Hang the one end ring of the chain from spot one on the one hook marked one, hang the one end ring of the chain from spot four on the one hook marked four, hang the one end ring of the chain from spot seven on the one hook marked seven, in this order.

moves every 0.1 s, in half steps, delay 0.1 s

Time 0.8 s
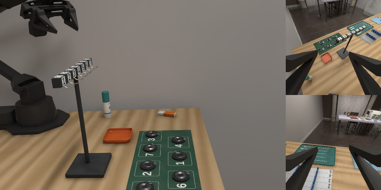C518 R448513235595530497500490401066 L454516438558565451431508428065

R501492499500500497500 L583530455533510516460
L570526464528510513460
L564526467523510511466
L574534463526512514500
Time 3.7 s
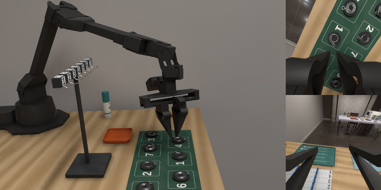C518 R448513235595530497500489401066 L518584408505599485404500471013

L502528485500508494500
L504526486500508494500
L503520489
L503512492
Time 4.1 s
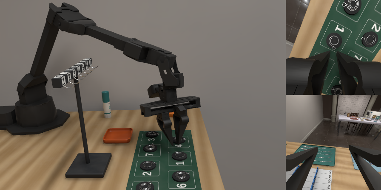C518 R448513235595530497500489401066 L518589406506599486403502474013

L502504493
hold
L502496496
hold
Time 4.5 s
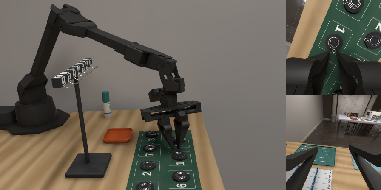C518 R448513235595530497500489401066 L518591405506599486403502475013

hold
L502496496499502499500
L500498494
L500500494496502498500
L500500494
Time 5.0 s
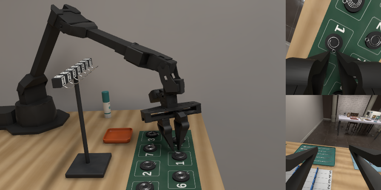C518 R448513235595530497500489401066 L518591405506599486403502475013

L499500496
L500500497
hold
hold
L501496499499500499487
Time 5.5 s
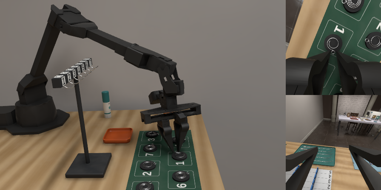C518 R448513235595530497500489401066 L518592405506599485403502476013

L503494497
hold
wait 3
L506460495497502494500
L510430491495502488500
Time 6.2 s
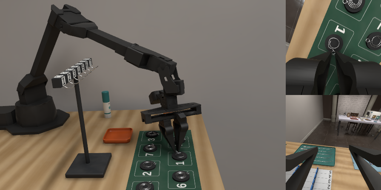C518 R448513235595530497500489401066 L518592405506599485403502475007

L510406491494506484500
L509384489494510478500
L511358485492516470500
L511344482491522463500
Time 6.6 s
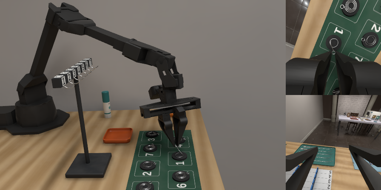C518 R448513235595530497500489401066 L519584405510598484402507479007

L508338479491526457500
L507336481493530453500
L504332480495532453500
L502328482498534456500
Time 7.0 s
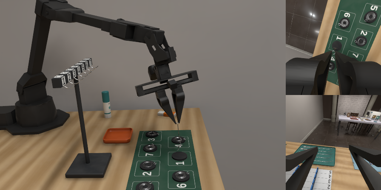C518 R448513235595530497500489401066 L520567402525595479403524493007

L499326484501538459500
L499328484505540463500
L492346483507542472500
L484372476509544484500
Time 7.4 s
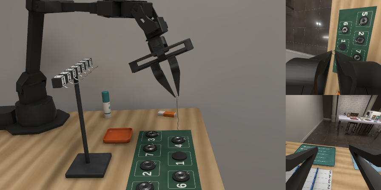C518 R448513235595530497500489401066 L520549400534591477408538515007

L470386470510546493500
L455396462508546500500
L442416453508544509500
L431440444506544516500
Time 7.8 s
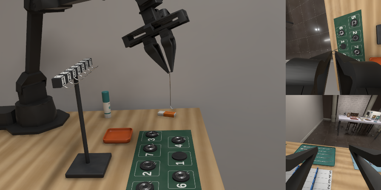C518 R448513235595530497500489401066 L514535396528593475415536539007

L423456438506542522500
L414466435503542524500
L409474431503540527500
L403480431503538530500
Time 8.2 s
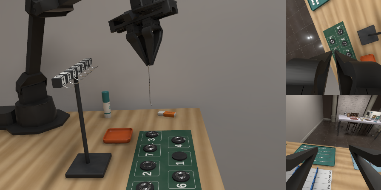C518 R448513235595530497500489401066 L502531387510596475421523558007

L399484429500536533500
L396486429500532535500
L399488435497528532500
L402488445498524528500
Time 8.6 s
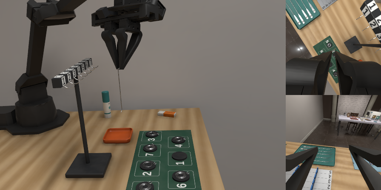C518 R448513235595530497500489401066 L487531377487596476429508570007

L413476460495518518500
L425462476491514508500
L444460488
L458456498490506498500
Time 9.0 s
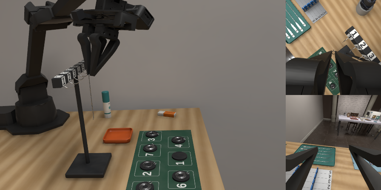C518 R448513235595530497500489401066 L476532371475594478435500576007

L471450504489504494500
hold
hold
hold
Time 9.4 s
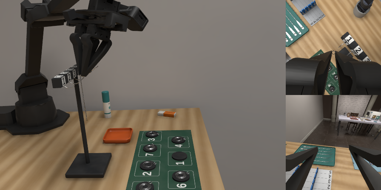C518 R448513235595530497500489401066 L474532371475594478436501577007

hold
hold
hold
hold
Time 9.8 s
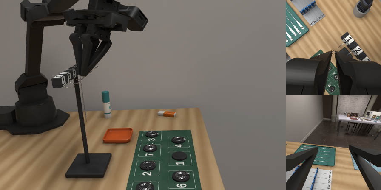C518 R448513235595530497500489401066 L474532371475594478436501577007

hold
hold
L484462503
L479466503
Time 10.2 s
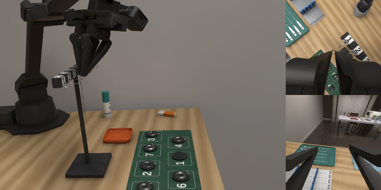C518 R448513235595530497500489401066 L474532371475594478436501577007

L471472504489500494500
L469474504
L470474505
L473472506
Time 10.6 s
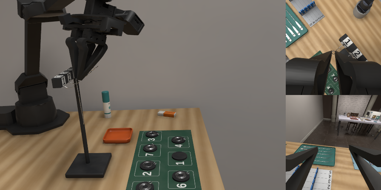C518 R448513235595530497500489401066 L471534371475594476435502576007

hold
hold
hold
hold
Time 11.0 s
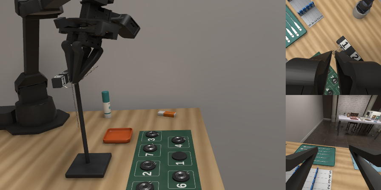C518 R448513235595530497500489401066 L470535371475594476435502576007

L493466507
L493472507493500493500
L494474508
L494474508
hold
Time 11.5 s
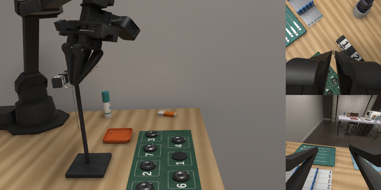C518 R448513235595530497500489401066 L470536372475594477435502576007

hold
hold
L496470504493500495510
L497476503495500497507
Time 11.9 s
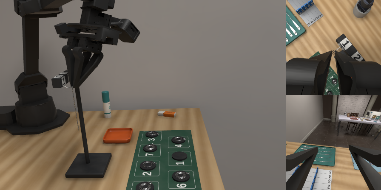C518 R448513235595530497500489401066 L470537372475594477435502576008

hold
hold
hold
hold
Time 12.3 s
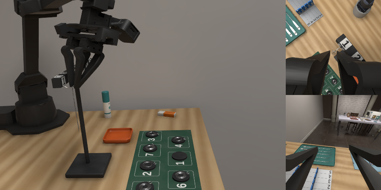C518 R448513235595530497500489401066 L470537372475594477435501576014

hold
L513476502496502493500
L530472503496504487500
L545458508493508477500
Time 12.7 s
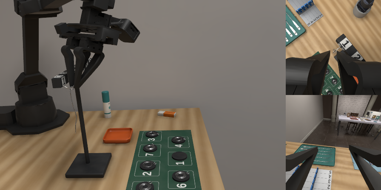C518 R448513235595530497500489401066 L471536372476594476436503577014

L556454517489512467500
L562460527488516457500
L570472536488518451500
L575478554490518447500
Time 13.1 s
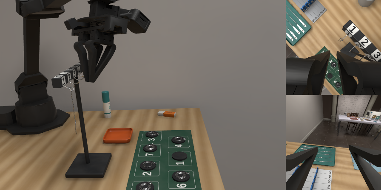C518 R448513235595530497500489401066 L480536374490596475444515582014

L580482568493518447500
L585492582496520447500
L587500591497520449500
L590508597500520452500
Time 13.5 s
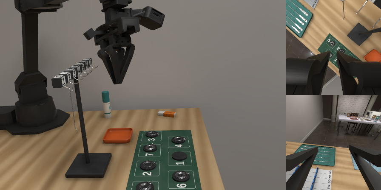C518 R448513235595530497500489401066 L493540384510596475460527587014

L588512598504520456500
L578518586505518466500
L565522573506514476500
L553524560507512483500
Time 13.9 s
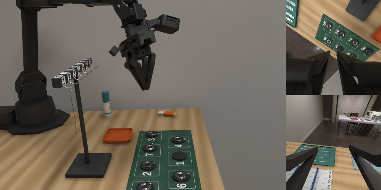C518 R448513235595530497500489401066 L505548397523595477474529592014

L551530557509512489500
L559542563512516492500
L573558572517518495500
L579574579521522503500
